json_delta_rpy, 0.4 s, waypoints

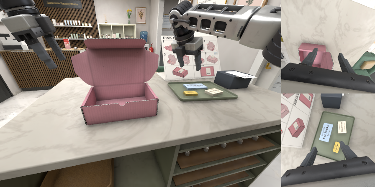R 567 -336 1015, 16 -47 -87, -94 -35 2, 74. L 542 180 1061, 17 -21 -96, 98 1 18, 68. Base. Head -12 27. Camera 130 -18 1122, 87 -18 -45, -20 -98 0

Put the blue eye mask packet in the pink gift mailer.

{"right": {"position": {"x": 36.2, "y": -36.3, "z": -31.1}, "rotation": {"roll": -1.3, "pitch": -1.6, "yaw": -17.7}}, "left": {"position": {"x": 0.0, "y": -0.1, "z": -0.1}, "rotation": {"roll": 0.0, "pitch": -0.1, "yaw": -0.1}}, "base": {"forward": 0.1, "left": 0.0, "turn_left": 0.0}}
